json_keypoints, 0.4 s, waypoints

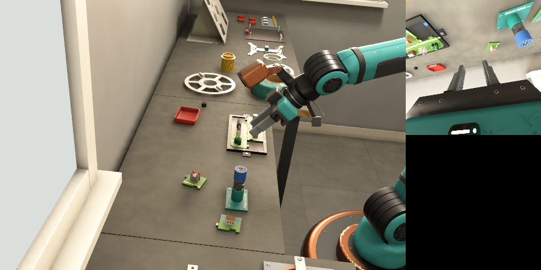R 502 180 144, 63 10 -77, -16 99 0, 40. Camera 379 1153 685, 22 -83 -51, -95 -30 7
{"arm": {"points": [426.2, 168.1, 236.4, 507.0, 150.1, 144.4, 497.6, 209.4, 144.2]}}

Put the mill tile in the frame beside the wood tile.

{"arm": {"points": [410.2, 310.5, 229.2, 491.0, 290.2, 137.7, 483.4, 349.8, 137.4]}}
